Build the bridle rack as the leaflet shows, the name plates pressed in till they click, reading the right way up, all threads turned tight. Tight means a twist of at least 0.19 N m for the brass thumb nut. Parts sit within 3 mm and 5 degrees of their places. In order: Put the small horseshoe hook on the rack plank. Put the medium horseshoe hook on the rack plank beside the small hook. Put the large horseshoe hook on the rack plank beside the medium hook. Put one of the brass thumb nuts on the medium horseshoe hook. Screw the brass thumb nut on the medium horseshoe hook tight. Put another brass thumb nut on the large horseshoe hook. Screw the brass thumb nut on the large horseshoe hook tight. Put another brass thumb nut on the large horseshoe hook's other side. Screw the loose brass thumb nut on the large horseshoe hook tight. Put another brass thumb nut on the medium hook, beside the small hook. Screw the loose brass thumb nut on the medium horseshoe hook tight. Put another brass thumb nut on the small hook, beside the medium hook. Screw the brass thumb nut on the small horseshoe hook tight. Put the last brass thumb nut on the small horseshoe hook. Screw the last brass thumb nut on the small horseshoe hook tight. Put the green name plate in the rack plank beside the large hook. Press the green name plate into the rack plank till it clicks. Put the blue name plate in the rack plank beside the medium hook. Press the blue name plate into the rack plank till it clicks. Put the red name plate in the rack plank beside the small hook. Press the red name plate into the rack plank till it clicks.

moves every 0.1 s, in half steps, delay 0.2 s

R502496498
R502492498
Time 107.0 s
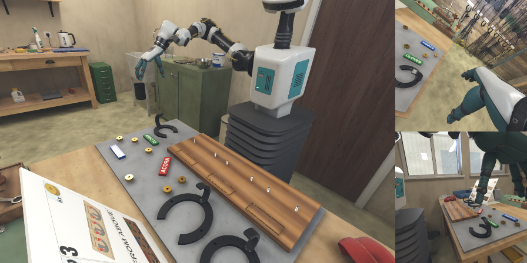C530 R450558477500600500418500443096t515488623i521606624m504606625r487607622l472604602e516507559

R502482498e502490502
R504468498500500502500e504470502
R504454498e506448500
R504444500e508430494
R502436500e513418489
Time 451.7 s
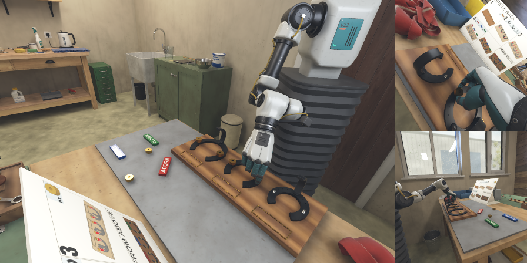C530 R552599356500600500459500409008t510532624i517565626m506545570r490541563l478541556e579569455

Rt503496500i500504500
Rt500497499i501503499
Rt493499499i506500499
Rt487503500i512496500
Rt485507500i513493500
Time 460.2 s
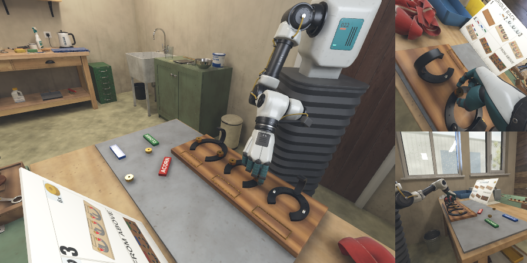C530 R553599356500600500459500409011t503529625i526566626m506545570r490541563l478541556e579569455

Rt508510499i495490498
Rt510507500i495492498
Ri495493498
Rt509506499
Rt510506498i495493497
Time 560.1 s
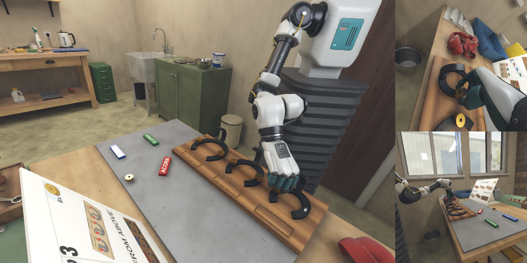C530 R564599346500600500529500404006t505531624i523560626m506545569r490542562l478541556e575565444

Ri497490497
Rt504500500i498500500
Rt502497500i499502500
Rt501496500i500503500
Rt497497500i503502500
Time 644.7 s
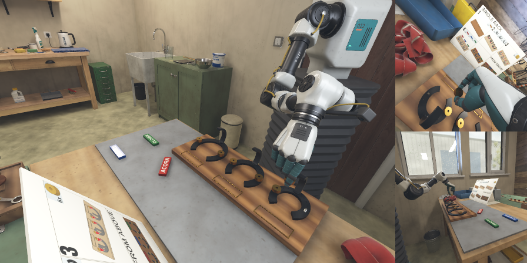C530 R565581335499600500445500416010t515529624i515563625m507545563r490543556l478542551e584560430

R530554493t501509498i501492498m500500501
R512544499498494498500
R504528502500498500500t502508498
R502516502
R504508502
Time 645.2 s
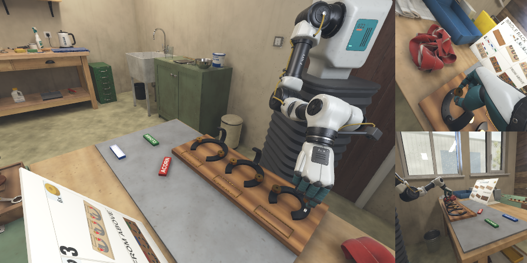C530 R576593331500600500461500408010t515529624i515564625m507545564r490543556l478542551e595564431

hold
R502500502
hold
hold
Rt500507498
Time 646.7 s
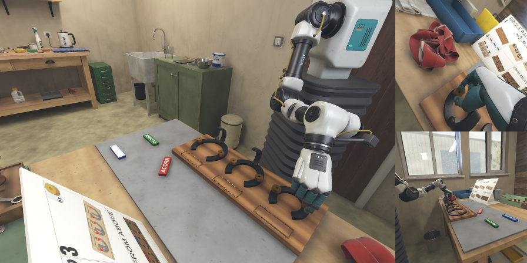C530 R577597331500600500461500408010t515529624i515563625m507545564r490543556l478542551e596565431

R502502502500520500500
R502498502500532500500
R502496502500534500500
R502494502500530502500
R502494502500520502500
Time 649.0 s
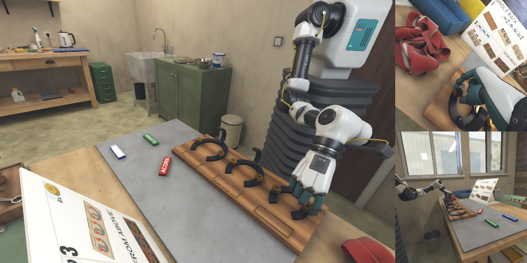C530 R577598330500600500437500422001t501536625i529558625m507544569r490542561l478541555e602565428

Ri495493497
Rt509504499i494493497
Rt510505498i493493497
Rt511506498i493493497m500500501
Rt511507498i494492497
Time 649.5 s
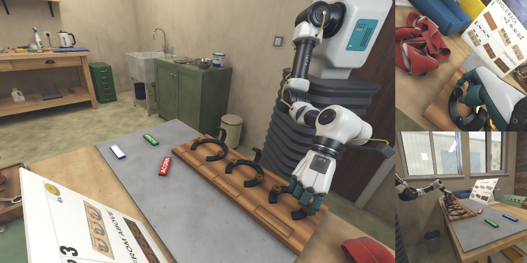C530 R577598330500600500437500422003t504534625i525560626m507544570r490542562l479541556e602565428

Rt511509497i496491497
hold
Rt504499500i499501500
Rt502496500i499504500
Rt501495500i499505500
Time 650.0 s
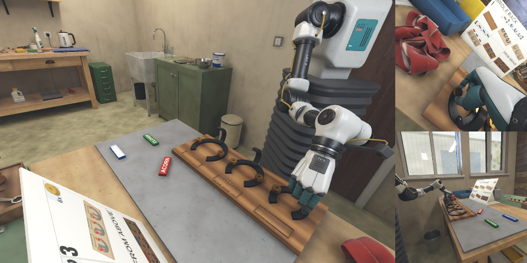C530 R577599331500600500437500422009t514530625i516563626m507544571r490542562l479541556e602565429

Rt496497500i503503500
Rt489500500i510499500
Rt485505500i514494500
Rt487508499i513492499
Rt494509499i505492499
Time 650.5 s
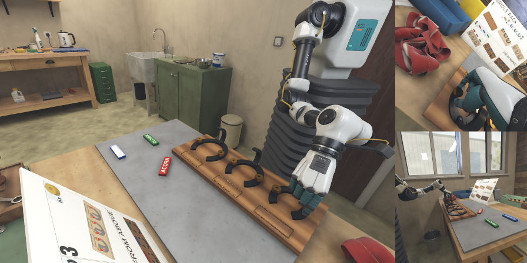C530 R577598331500600500437500422016t511525625i519567626m507544571r490542562l479541556e602565428

Rt502510499i498491498
Rt508510500i494490498
Rt509506500
Rt509504500i495492498
Ri495493497
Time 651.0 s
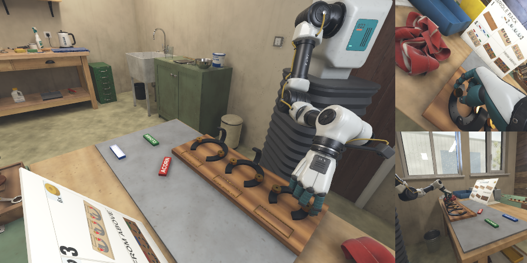C530 R577598330500600500437500422000t501536624i529558625m507544571r490542562l479541556e602565428

Rt509504499i494493497
Rt510504499i493493497
Rt511505498i493492496
Rt511506498i494491497
Rt510508498i495491497
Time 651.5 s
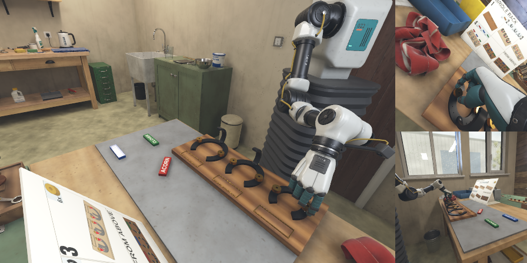C530 R577598330500600500437500422003t504534625i525561626m507544571r490542562l479541556e602565428

Rt508509497
Rt503499500i497500500
Rt502496500i499502500
Rt501495500i499504500
Rt498496499i501503499
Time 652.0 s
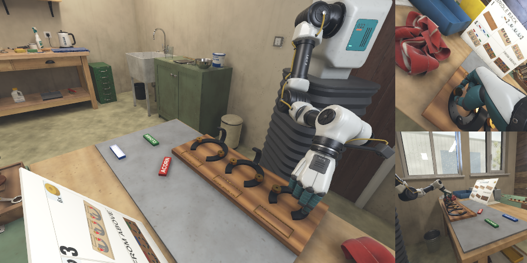C530 R577598331500600500437500422009t514530625i516564626m507544571r490542562l479541556e602565428

Rt492499499i507501499
Rt486504500i513497500
Rt485507500i514493500
Rt491508500i509492500
Rt500509500i501491499
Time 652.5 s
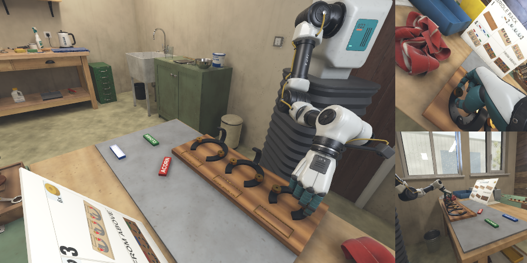C530 R577598331500600500437500422015t507526624i522566625m507544571r490542562l479541556e602565428

Rt507510500i495490498
Rt508510499i493490497
Rt508505500i495493498
Ri495493498
Rt509504499i495494497
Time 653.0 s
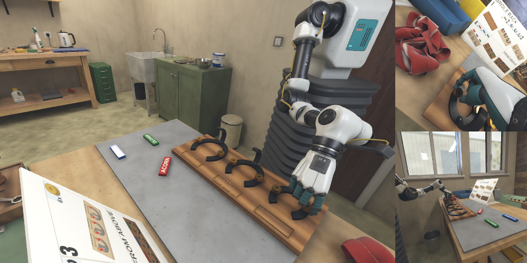C530 R577598330500600500437500422000t502536625i528557626m507544571r490542562l479541556e602565428

Rt510504499i494494497
Rt510505498i493493497
Rt511506498i494492497
Rt510508497i494492497
Rt509509497
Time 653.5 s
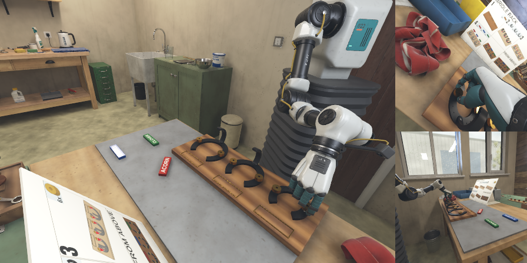C530 R577598330500600500437500422006t507532625i523561626m507544571r490542562l479541556e602565428

Rt507510497
Rt503498500i499502500
Rt501495500i499505500
R502496502
Rt494498500i504502500
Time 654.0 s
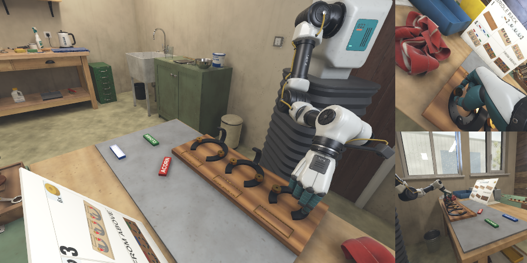C530 R577599331500600500437500422010t515529625i515563626m507544571r490542562l479541556e602565428

Rt488502500i511498500
Rt484506500i514494500
Rt488509499i511492499
Rt496509499i504492499
Rt504510499i497491498
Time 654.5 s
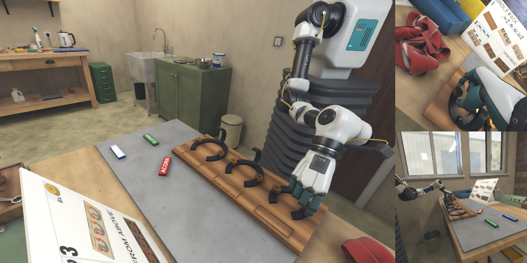C530 R577599331500600500437500422013t504527625i525565626m507544571r490542562l479541556e602565428

Rt508510500i494490498
Rt509505500i495492498
Ri495493498
Rt508504499i495493497
Rt509504499i494493497
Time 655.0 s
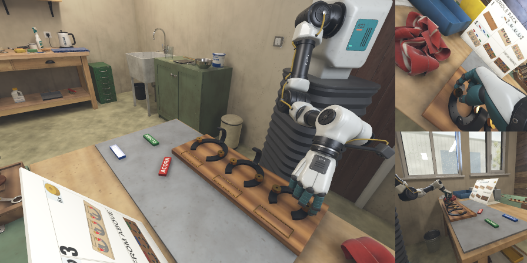C530 R577598330500600500437500422000t502536625i528558626m507544571r490542562l479541556e602565428

Rt510505499i494493497
Rt511506498i494493497
Rt511507498i494492497
Rt510508498i495491497
Rt508509497
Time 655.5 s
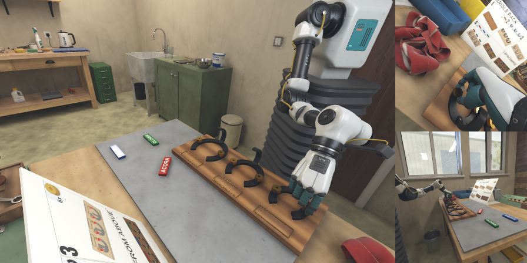C530 R577599331500600500437500422006t507532625i522562626m507544571r490542562l479541556e602565428

Rt504499500i498501500
Rt502496500i499504500
Rt502495500i500505500
Rt498496500i502503500
Rt491499500i509500500
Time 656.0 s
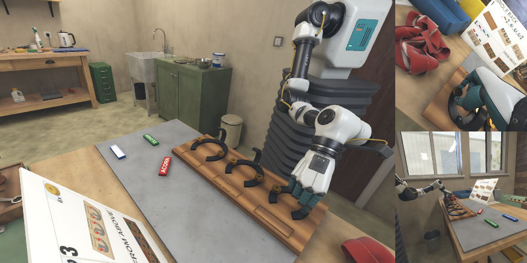C530 R577599331500600500437500422011t514528625i515565626m507544571r490542562l479541556e602565429

Rt485504500i513495500
Rt485508500i513492500
Rt493509499i507492499
Rt502510499i500491498
Rt508510499i495490497
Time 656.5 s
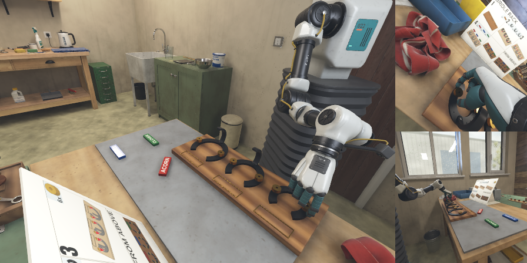C530 R577599331500600500437500422010t501528625i528563626m507544571r490542562l479541556e602565428

Rt508509499i493489497
Rt508504500i494492498
Rt508504500
Rt509504500i494493497
Rt510504499i494493497
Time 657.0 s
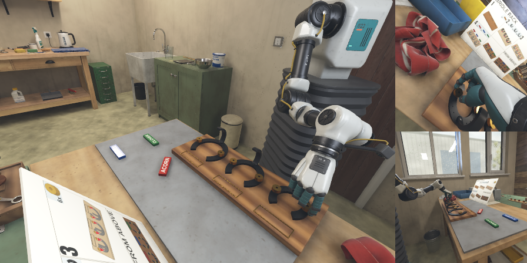C530 R577599330500600500437500422000t502536624i528559626m507544571r490542562l479541556e602565428

Rt511505498i493492496
Rt511506498i494492497
Rt510507498i494491497
Rt510508498
hold
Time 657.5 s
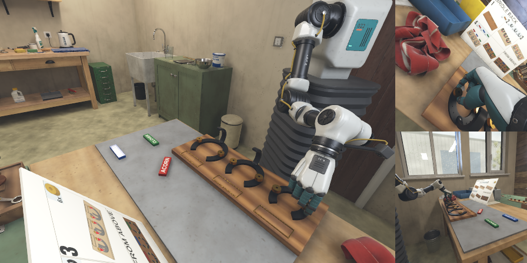C530 R577599331500600500437500422006t508532624i520563626m507544571r490542562l479541556e602565429

Rt504496500i499502500
Rt503494500i500505500
Rt500494500
Rt494497500i506502500
Rt487502500i512497500
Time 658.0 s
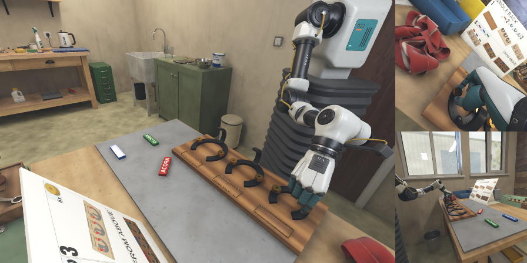C530 R577599331500600500437500422012t515528625i515565626m507544571r490542562l479541556e602565429

Rt485507500i515493500
Rt489509499i510492499
Rt498509500i502492499
Rt505510499i495490498
Rt509510499i494489497
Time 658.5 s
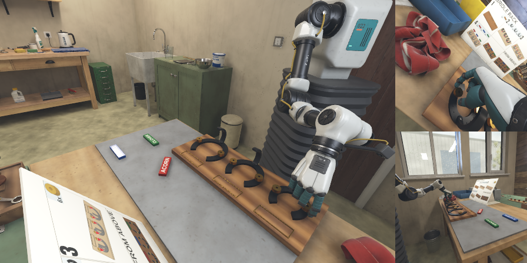C530 R577599331500600500437500422008t499530625i530561626m507544571r490542562l479541556e602565428

Rt508505500i494492498
Rt508504500
Rt509504499i494493497
Rt509504499i494492497
Rt510505498i494492496
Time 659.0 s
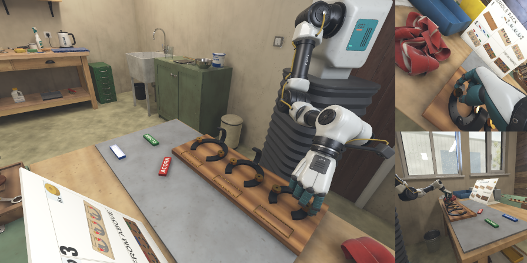C530 R577598330500600500437500422001t503535625i527560626m507544571r490542562l479541556e602565428

Rt510506498i494492497
Rt509507497i494491496
Rt509508497
Ri498490497
Rt503499500i499501500
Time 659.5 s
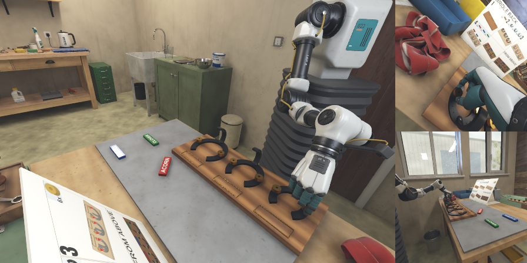C530 R577599331500600500437500422008t511530625i519563626m507544571r490542562l479541556e602565429

Rt502496500i499504500
Rt501495500i499504500
Rt496497500i503503500
Rt488500500i509499500
Rt484505500i514495500
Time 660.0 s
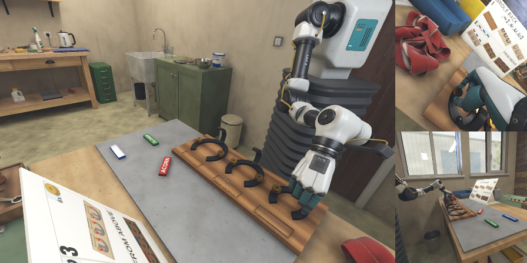C530 R577599331500600500437500422014t516526625i515566626m507544571r490542562l479541556e602565429

Rt486508500i513492500
Rt495509500i506492500
Rt503510499i498491498
Rt508511499i493490497
Rt509506500
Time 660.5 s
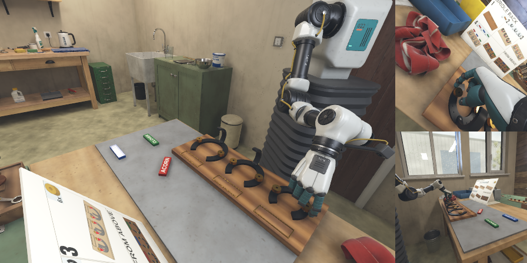C530 R577599331500600500437500422006t498531625i531560626m507544571r490542562l479541556e602565428

Ri495493498
Rt508503500
Rt509504499i495493497
Rt510504498i494493497
R502498502t510505498i493493497
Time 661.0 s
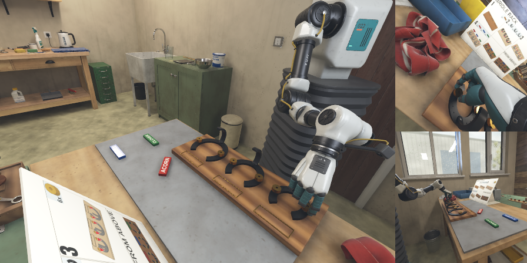C530 R577598330500600500437500422001t503535625i527559626m507544571r490542562l479541556e602565428

Rt510506498i493492497
Rt510508498i494491497
Rt509509497i497491497
Rt505500500i498501500
Rt503497500i500503500
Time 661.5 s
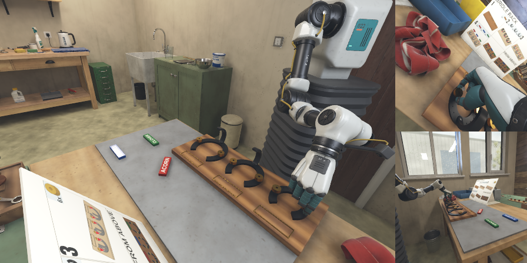C530 R577599330500600500437500422009t511529625i517562626m507544571r490542562l479541556e602565428

Rt501496500i499505500
Rt498497499i501504499
Rt492499499i507501499
Rt486504500i513496500
Rt485507500i514493500
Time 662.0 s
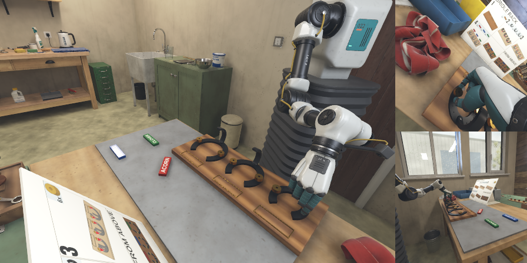C530 R577599331500600500437500422015t515525625i515567626m507544571r490542562l479541556e602565428

Rt491508500i508492500
Rt500509500i501492499
Rt507510499i495490498
Rt509510499i494489497
Rt508505500i495492498
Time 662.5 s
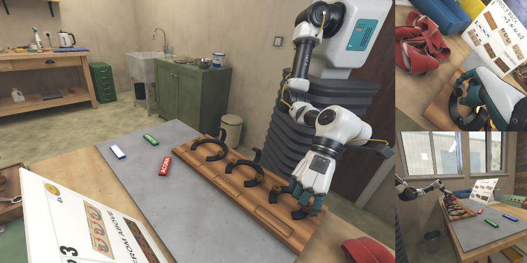C530 R577599331500600500437500422004t499533625i530559625m507544571r490542562l479541556e602565428

Rt508504500i495493498
Rt509504499i494493497
Rt510505499i494493497
Rt511505498i494493496
Rt511506498i494492497
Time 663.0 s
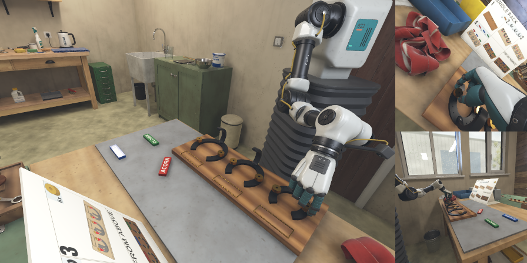C530 R577599330500600500437500422002t503534625i526559626m507544571r490542562l479541556e602565428

Rt511507498i494492497
Rt510508497
hold
Rt504498500i499502500
Rt503495500i499505500
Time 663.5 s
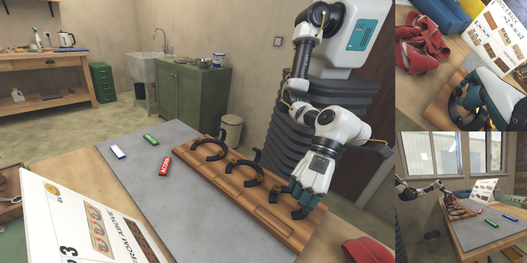C530 R577599331500600500437500422008t512530625i517563626m507544571r490542562l479541556e602565429

Rt501495500
Rt495497500i504502500
Rt488502500i511498500
Rt484506500i514494500
Rt488509500i511492500
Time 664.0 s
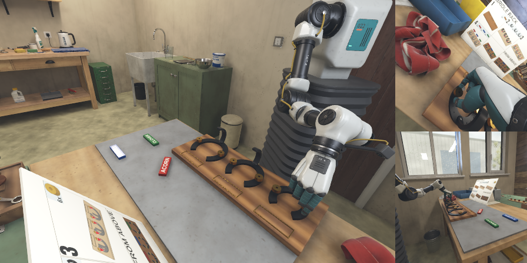C530 R577599331500600500437500422015t515525624i515567626m507544571r490542562l479541556e602565428

Rt496509500i504492499
Rt504510499i497491498
Rt509510499i494490497
Rt509505500
Ri495492498
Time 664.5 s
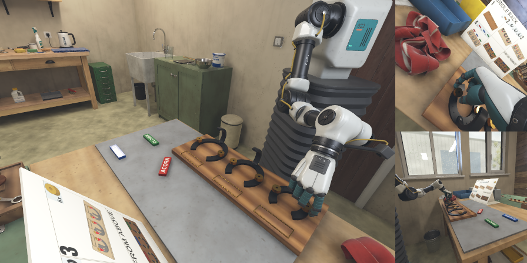C530 R577599330500600500437500422001t500536625i530559626m507544571r490542562l479541556e602565428

Rt509504500i495493498
Rt509504499i493493497
Rt510504498i493493496
Rt510505498i493492496
Rt510507498i494491497
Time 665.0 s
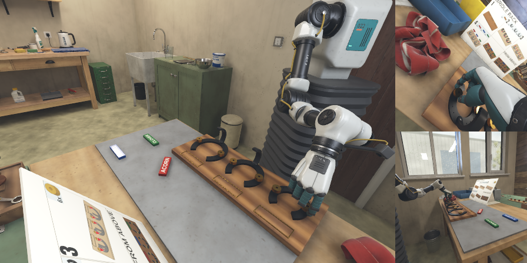C530 R577599330500600500437500422003t504534625i526561626m507544571r490542562l479541556e602565428

Rt510508497
hold
Rt503499500i498500500
Rt502496500i499503500
Rt502495500i499504500
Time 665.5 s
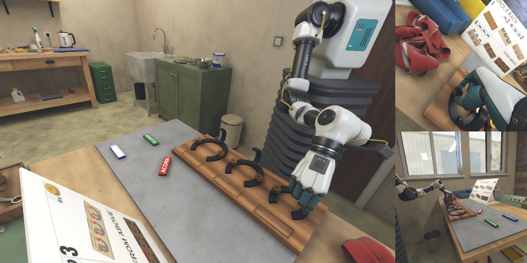C530 R577599331500600500437500422009t514530625i516563626m507544571r490542562l479541556e602565429

Rt498496500i502503500
Rt490500500i508500500
Rt485505500i513496500
Rt485508500i513493500
Rt493509500i507492499
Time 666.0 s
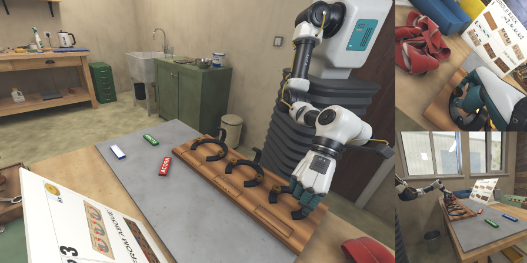C530 R577599331500600500437500422016t512525625i518567626m507544571r490542562l479541556e602565428

Rt502509499i500491498
Rt508511499i495490497
Rt508509499i494490497
Rt508504500i495493498
Ri495493498
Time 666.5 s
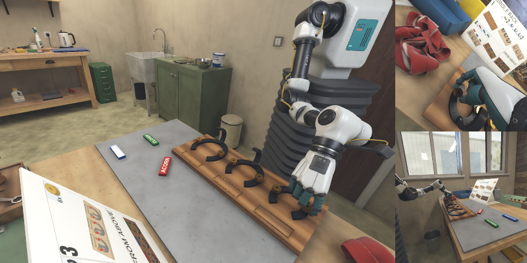C530 R577599330500600500437500422000t502537625i529558625m507544571r490542562l479541556e602565428

Rt509503499i494494497
Rt510504499i494494497
Rt511505498i494493497
Rt511507498i494492497
Rt510508497i494492497
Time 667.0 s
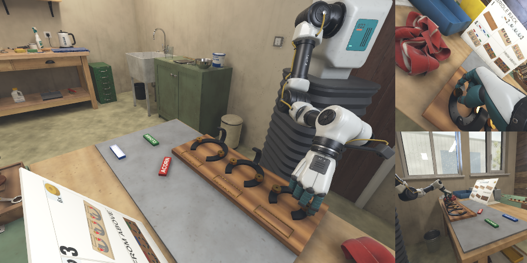C530 R577599330500600500437500422004t505533625i524560626m507544571r490542562l479541556e602565428

Rt509509497
hold
R502496502t503498500i499503500
Rt502495500i500505500
Rt499496500
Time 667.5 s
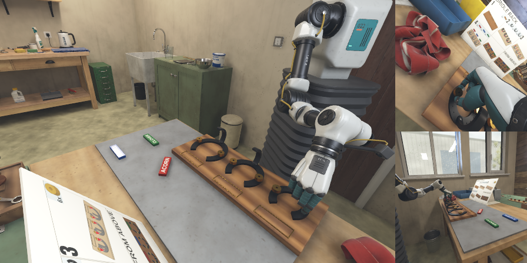C530 R577599331500600500437500422009t514529625i515563626m507544571r490542562l479541556e602565429

Rt493498500i506502500
Rt487503500i512497500
Rt485507500i514493500
Rt490509500i510492500
Rt498509499i502492499
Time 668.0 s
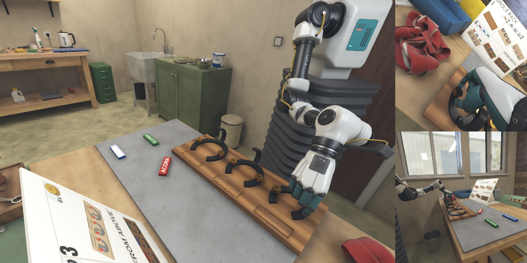C530 R577599331500600500437500422016t511525625i519567626m507544571r490542562l479541556e602565429

Rt505510499i496491498
Rt508510499i493490497
Rt508505500i494492498
Rt508504500
Rt509504499i495493497
